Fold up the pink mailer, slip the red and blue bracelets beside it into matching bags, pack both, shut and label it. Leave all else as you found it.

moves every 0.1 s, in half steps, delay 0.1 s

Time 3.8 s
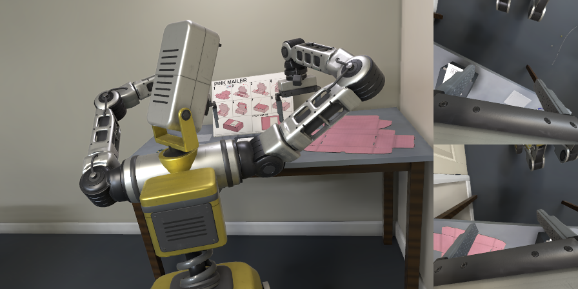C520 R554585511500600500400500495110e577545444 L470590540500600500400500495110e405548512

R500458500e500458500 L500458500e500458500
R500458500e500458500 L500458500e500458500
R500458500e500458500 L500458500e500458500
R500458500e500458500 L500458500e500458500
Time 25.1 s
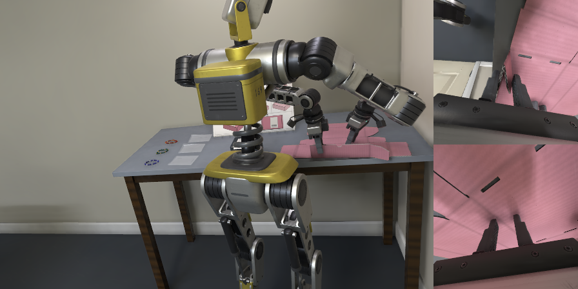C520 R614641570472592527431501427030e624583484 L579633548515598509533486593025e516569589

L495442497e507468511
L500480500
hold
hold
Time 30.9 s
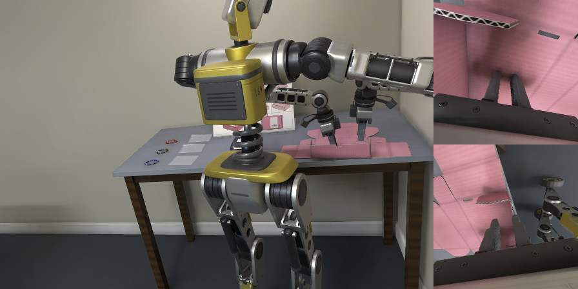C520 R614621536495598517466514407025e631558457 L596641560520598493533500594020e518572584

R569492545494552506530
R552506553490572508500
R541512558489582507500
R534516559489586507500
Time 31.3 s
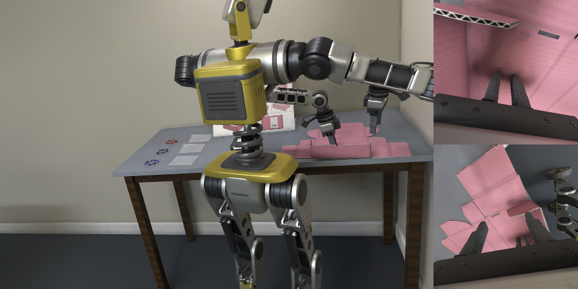C520 R629619545496599514436508423070e632565465 L596641560520598493533500594020e518572584

R534516559489588507500
R533516558489588507500
R533516558490588508500
R532524555490584508500
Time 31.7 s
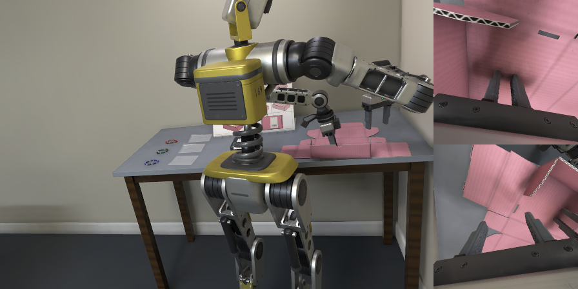C520 R636622557497600507403499476070e630574482 L596641560520598493533500594020e518572584

R530534551491576506500
R519550538492554505500
R511564521496530502500
R505574508500512500500
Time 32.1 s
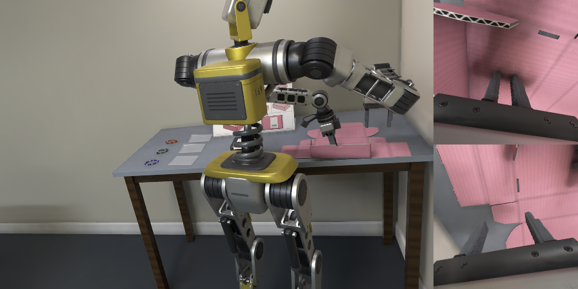C520 R641628567494600502405494529070e625579497 L596641560520598493533500594020e518572584

R503574502e488514504
R499552502
R499524502
R491510504
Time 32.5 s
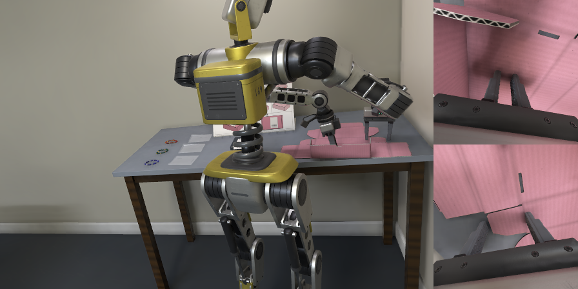C520 R641642568494600502406494535070e623582499 L596641560520598493533500594020e518572584

R481508507
R479504508
R485500505
R487494506
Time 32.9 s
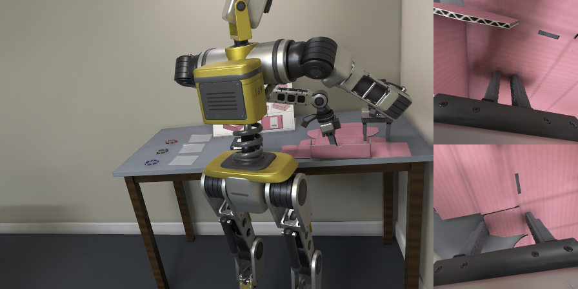C520 R640642569497600502406496535071e622582499 L596641560520598493533500594020e518572584

R487486506
R485482505
R482480506
R479478508
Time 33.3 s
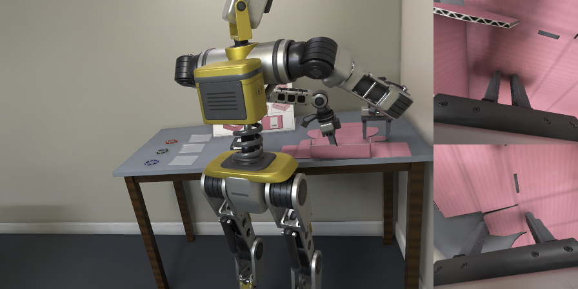C520 R640639569497600502406496535071e623581498 L596641560520598493533500594020e518572584

R481480507
R499502502
R518526494
R518538494
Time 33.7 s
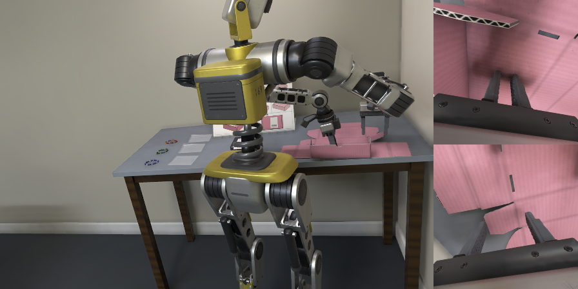C520 R639636569496600502406496535070e623581498 L596641560520598493533500594020e518572584

R508534498
R494522501
R490506505
R487490506
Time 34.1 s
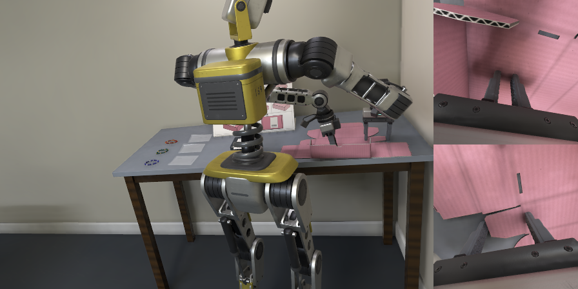C520 R641642569495600502406494534070e622582499 L596641560520598493533500594020e518572584

R490478505
R486470508
R481466507500500504500
R475466510502500508500
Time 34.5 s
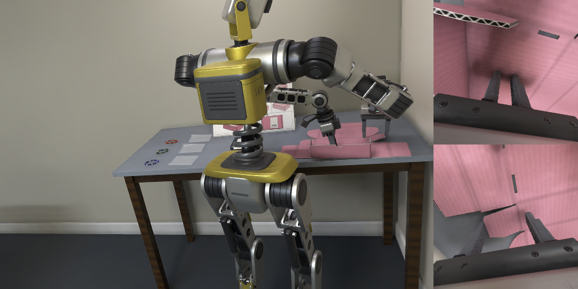C520 R639638569496600502406495535071e623581498 L596641560520598493533500594020e518572584

R468470513503500514490
R459474517507500516500
R453478518507500516489
R456486518505500515500
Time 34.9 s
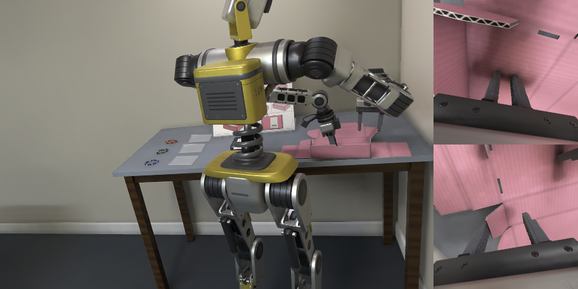C520 R633631571489599505407488535061e623581499 L596641560520598493533500594020e518572584

R461496518504500517490
R462510516505498515500
R466520514505500515490
R475532510505500515500
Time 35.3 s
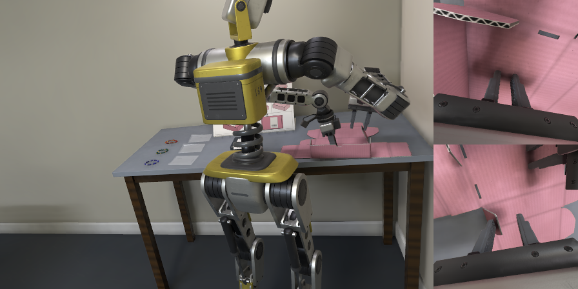C520 R623629575478597508409477534040e621583500 L596641560520598493533500594020e518572584

R480538509505500515500
R487540506505500515500
R491536504504500512500
R496524502503500507500
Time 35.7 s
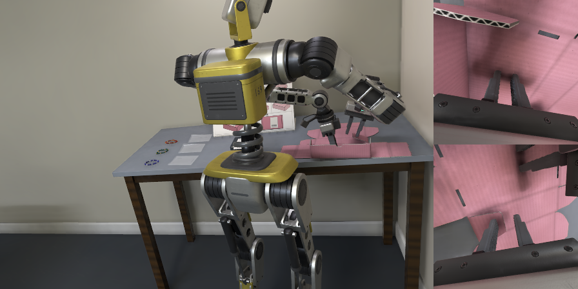C520 R619635576469595511411468533030e618586500 L596641560520598493533500594020e518572584

R499514502501500503500
hold
hold
R487466490500500500500 L494482510
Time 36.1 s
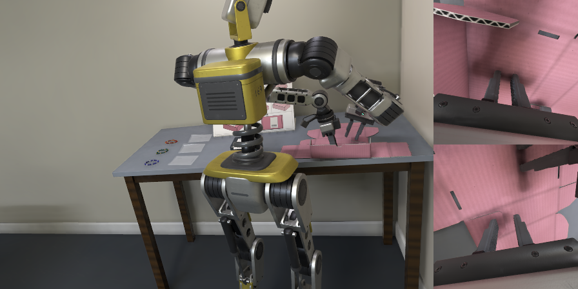C520 R618638577466593513413463532030e618587500 L596641560520598493533500594020e518572584

R476432474500500496520 L488442523499498502540e486470538
R477448446506504475500 L483420534497484501540e481460547
R479494424509506454500 L476432539498466503540
R488534417511506444500 L471458548493442507512
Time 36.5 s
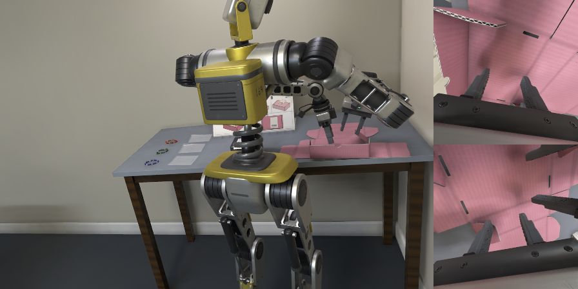C520 R614630569477596516409473533050e620587492 L593630565519598494526501597068e515568590

R494554426512504446500 L465478556492422509500
R495556455508502468500 L462492559491412511500
R497548482503500488500 L462496559491408511500
R501540498 L463498557491408511500e471504517
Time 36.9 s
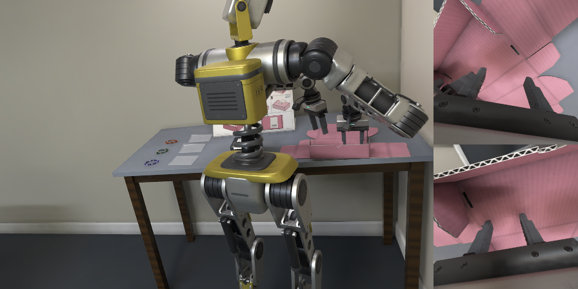C520 R612638556507597523406499534050e619587473 L587625575516599497478506597070e509566596

R500532500 L463500557491410511500e473502516
R500528500 L465506556491412511500e474506512
L468520556491416511500e475514506
L478540540493438507500e482520498
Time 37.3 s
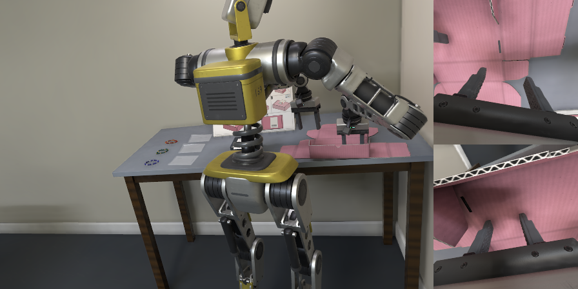C520 R613641556509597524406500534050e618588472 L578625588509600499417508556070e503568599

L489558521495464504500
L496570510498484503500
L501572503
L504554500
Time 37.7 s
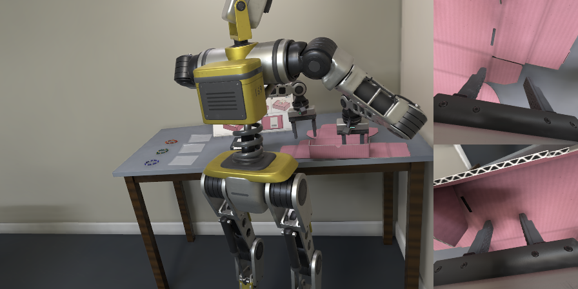C520 R613641556509597523406500534050e618588472 L575638592505600498406506534070e501573597

L507528500
L515508498
L523508493
L525504494
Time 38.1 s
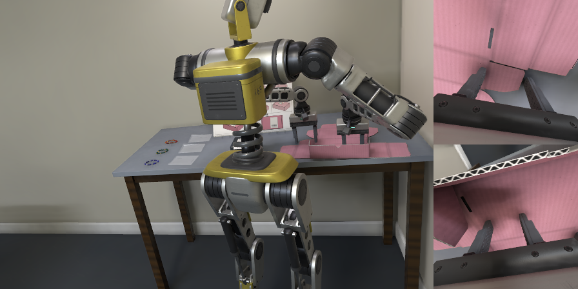C520 R613641556509597524406500534050e618588472 L576642592504600499406504533072e503575595

L520500494
L515494495
L515486495
L516478493
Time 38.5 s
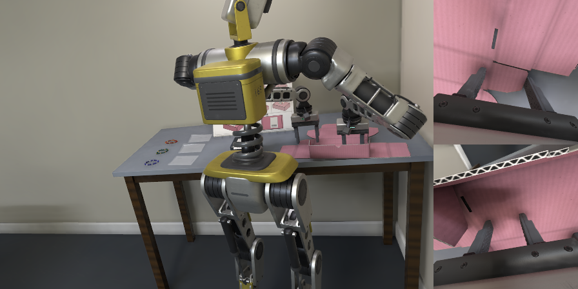C520 R613641556509597523406500535050e618588472 L577642592504600499406504534072e504575594

R498530499 L517476492
L520474491
L520474491
L505494496
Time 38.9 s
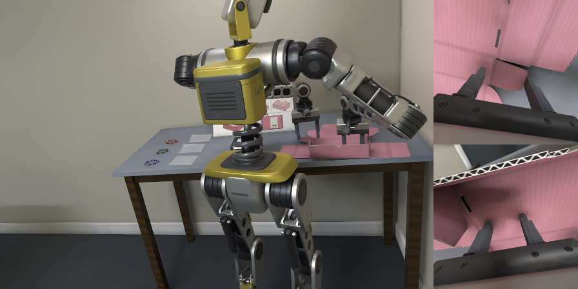C520 R613641556509597524406500535050e618588472 L578637592504600499406504534072e505573595

L485518505
L482534506e476512509
L492536505
L508524498
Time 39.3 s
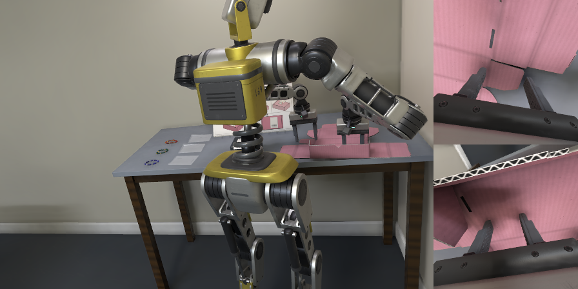C520 R613641556509597524406500535050e618588472 L576639592505600498406506534070e502574596

L515508495
L519492495
L515478498
L517466496
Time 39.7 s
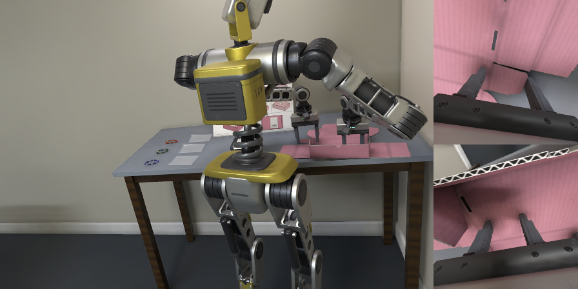C520 R613641556509597524406500535050e618588472 L577641592505600498406505534071e504575594

L519464495499500497500
L529464492497500493500
L535466489496502488489
L544470485493502484500
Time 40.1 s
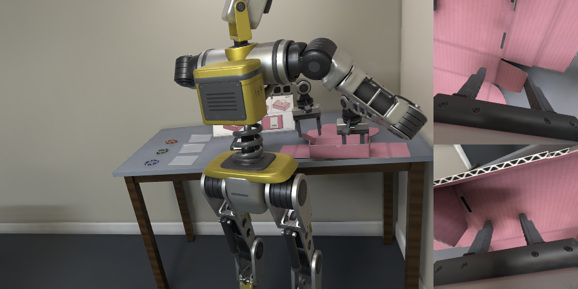C520 R613641556509597524406500535050e618588472 L580633590507600497406507534071e505572595

L551476482493500484489
L549484486493500484500
L545494488495500485490
L542508489495500485500
